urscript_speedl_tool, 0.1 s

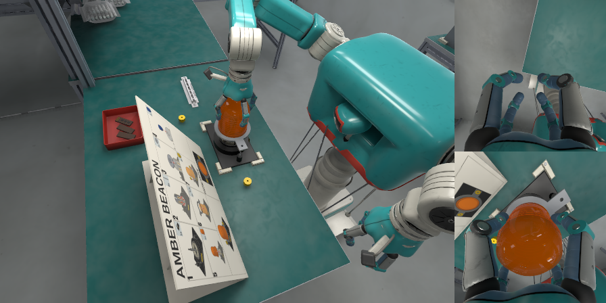R 59 497 511, -1 100 0, 90 0 43, 87, tips 0 -52 124, 50 0 123, 0 48 123, -50 0 123. L 309 466 126, 1 100 0, -98 1 18, 36, tips 0 25 123, 25 0 123, 0 -25 123, -25 0 123. Camera 1398, 6 81 59, 100 -7 0

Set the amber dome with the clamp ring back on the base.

speedl(in_tool([-0.003, 0.000, 0.061, 0.00, 0.00, 0.00]), a=5) # right
rq_move(109) # right
set_thumb([0.000, 0.000, 0.000]) # right
set_index([0.000, 0.000, 0.000]) # right
set_middle([0.000, 0.000, 0.000]) # right
set_ring([0.000, 0.000, 0.000]) # right
speedl(in_tool([0.000, 0.000, 0.000, 0.00, 0.00, 0.00]), a=5) # left
rq_move(182) # left
set_thumb([0.000, 0.000, 0.000]) # left
set_index([0.000, 0.000, 0.000]) # left
set_middle([0.000, 0.000, 0.000]) # left
set_ring([0.000, 0.000, 0.000]) # left
